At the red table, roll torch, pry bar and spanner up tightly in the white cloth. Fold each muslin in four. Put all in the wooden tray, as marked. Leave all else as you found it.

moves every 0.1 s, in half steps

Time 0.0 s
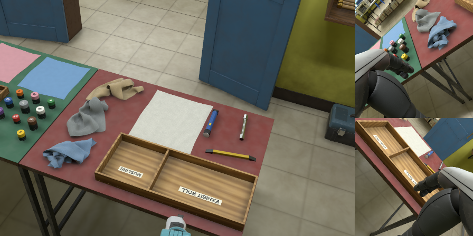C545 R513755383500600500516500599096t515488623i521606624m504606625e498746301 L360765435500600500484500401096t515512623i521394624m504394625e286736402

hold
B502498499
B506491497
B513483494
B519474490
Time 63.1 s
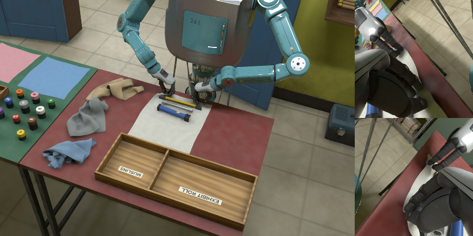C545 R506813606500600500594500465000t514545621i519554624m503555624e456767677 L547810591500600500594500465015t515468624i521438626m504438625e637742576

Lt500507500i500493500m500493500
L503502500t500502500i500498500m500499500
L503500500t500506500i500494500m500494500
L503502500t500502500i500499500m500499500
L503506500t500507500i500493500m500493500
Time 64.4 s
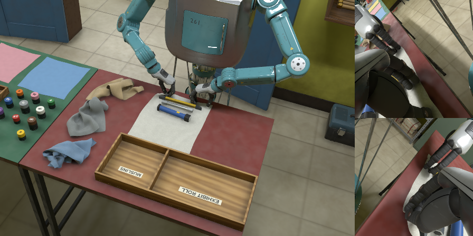C545 R506813606500600500594500465000t514545621i519554624m503555624e456767677 L548813591500600500594501465046t515484624i521423625m504422625e638743576

L500504500i500499500m500498500
L500506500i500498500
hold
L501508502
hold
Li499498500m501499501
Lt500498500i500501500
Lt500494500i500504500m500501500
L501506502t501490499i500506500m500503500
Lt501489498i500506499
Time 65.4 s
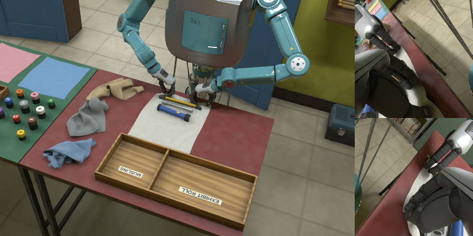C545 R506813606500600500594500465000t514545621i519554624m503555624e456767677 L548813592500600500594500465038t515479624i521427625m504424625e638743576

L500508500t501488498i500507499m500505499
Lt500494499i500505499
Lm500503500
L501506502t500501501i500502500
L501508502t500502501
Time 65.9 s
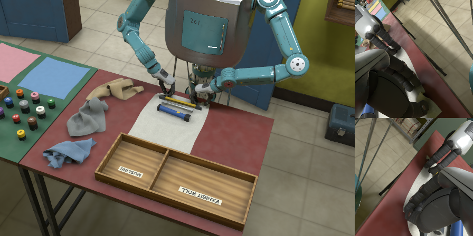C545 R506813606500600500594500465000t514545621i519554624m503555624e456767677 L547813592499600500594501465028t515472623i521430624m504428624e637743576

Lt500503501i500501501
hold
Lt500504501i500499501m500500501
Lt500504501m500501501
L503508500t500505501i500498500
L500508500t500501500i501500500m500499500
Lt500496500i500503500m500501500
Lt501492499i500506499m500502500
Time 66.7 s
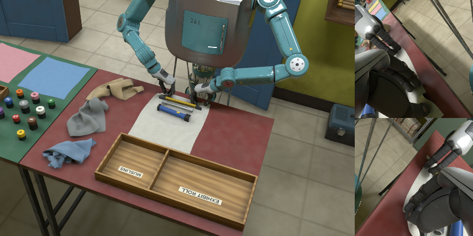C545 R506813606500600500594500465000t514545621i519554624m503555624e456767677 L547813592499600500594501465030t515475624i521431625m504429625e637743576

Lt501490498i499507498m500503499
Lt501487497i499509498m500504499
L501508502t501492498i500506499
Lt501491498i500505499m500504500
L501508502m500505500
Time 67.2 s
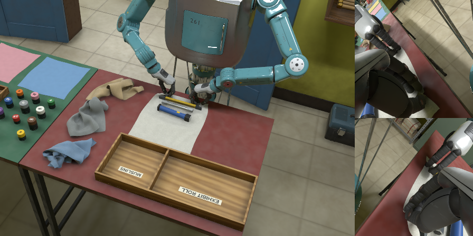C545 R506813606500600500594500465000t514545621i519554624m503555624e456767677 L547813592499600500594501465010t516462621i521441623m504432624e637743576

Lt500498500i500501500m500504500
Lt500502501i500499501
L504508499t499504501
L503510500t499504502i500498501m500502501
Lt500501501i500500501
Lt500499500m500503500
L503508500t501493498i500504499m500504500
Lt500494499
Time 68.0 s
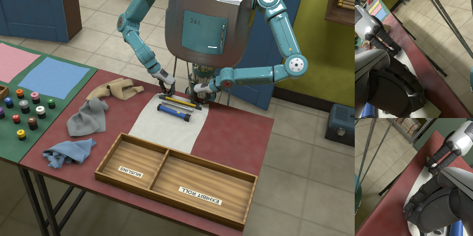C545 R506813606500600500594500465000t514545621i519554624m503555624e456767677 L546813592499600500594501465006t516460622i521444623m504435624e636744576

Lt501492497i500505498m500505499
Lm500505499
L503510500t501492497i500505499m500506499
Li500505499
Lt501493497
L504508499t501492497i500505498m501505499
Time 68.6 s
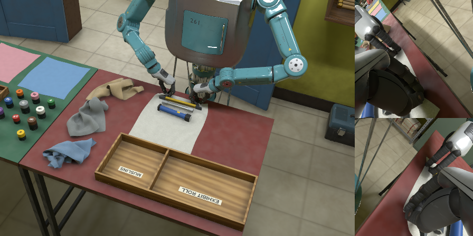C545 R506813606500600500594500465000t514545621i519554624m503555624e456767677 L546813592499600500594501465000t516456621i521447623m504438624e636744576

hold
L503508500
Lt501492497i499506498m500503500
L500508500
Lt501491497
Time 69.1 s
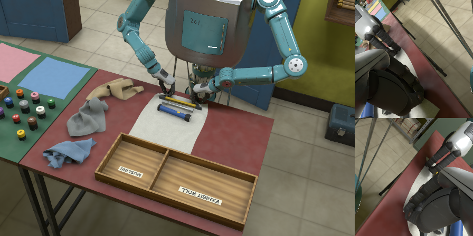C545 R506813606500600500594500465000t514545621i519554624m503555624e456767677 L546813592499600500594501465000t515456621i521447623m504444623e636744576

Li500506498m500501500
Lt502491497i500506498m500502500
hold
Li499507498
Lt502490496
Lm500502499
Li499507497
Lt503489496
L502508499
hold
L502508499i500508497m500502500
hold
Lm500503499
R499498498 L502504499
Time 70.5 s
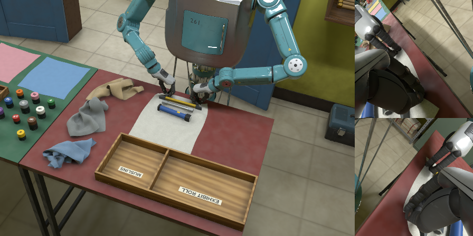C545 R506813606500600500594500465000t514545621i519554624m503555624e456767677 L545813592499600500594501465000t514455622i521448624m504445623e636744576

R497494497 L500500497t503488495
R498490494 L498494494
R498488491 L497488493
R498486491 L497486490
R497486490502500499500 L496486488
